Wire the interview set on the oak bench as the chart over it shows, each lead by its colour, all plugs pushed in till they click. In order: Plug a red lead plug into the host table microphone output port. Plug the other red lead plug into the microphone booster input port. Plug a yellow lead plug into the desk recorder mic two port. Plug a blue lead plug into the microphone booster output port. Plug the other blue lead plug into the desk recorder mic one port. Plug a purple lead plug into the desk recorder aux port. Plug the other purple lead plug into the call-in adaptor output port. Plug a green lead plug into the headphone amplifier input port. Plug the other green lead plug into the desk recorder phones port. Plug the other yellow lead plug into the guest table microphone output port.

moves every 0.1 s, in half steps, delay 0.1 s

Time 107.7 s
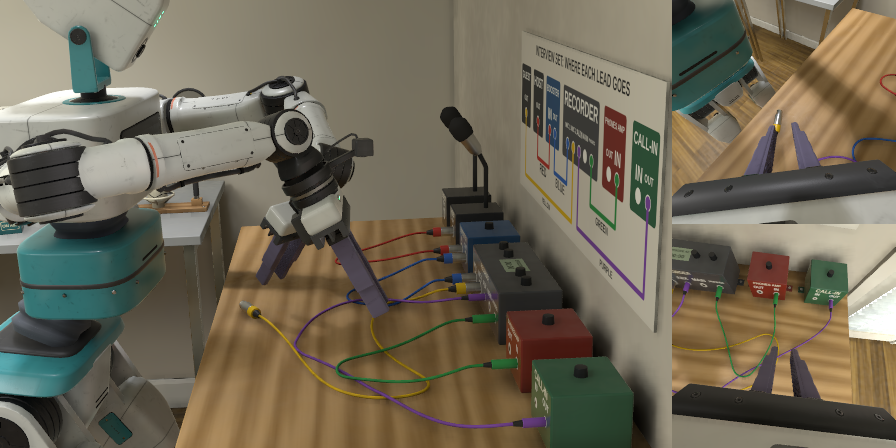C516 R512612540544590499498500400023e420554500 L469630626461580545575500566029e478561667

R484494475 L497512469497524498500e482508458
L499506489
R500500500499500502500
hold
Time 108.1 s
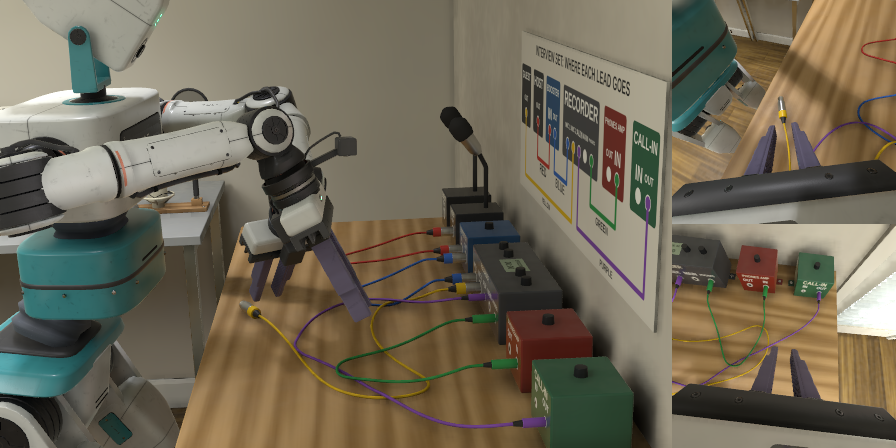C516 R508610534543590499497501400023e414556497 L468632618472581552587500549029e474563655

L498500499500500500500
hold
L500500500
hold
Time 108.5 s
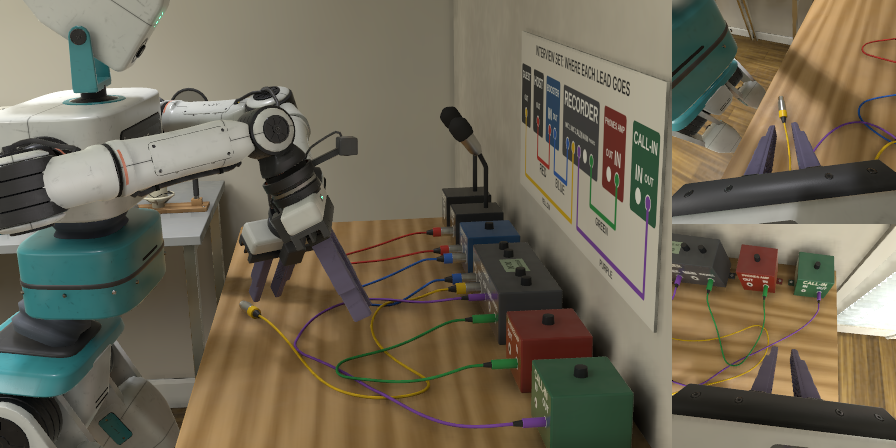C516 R508610534542591499497500400023e414556497 L468632617472581551587500549029e474563655

L498502503
L487516520
L476530540
L474538546
L476540542
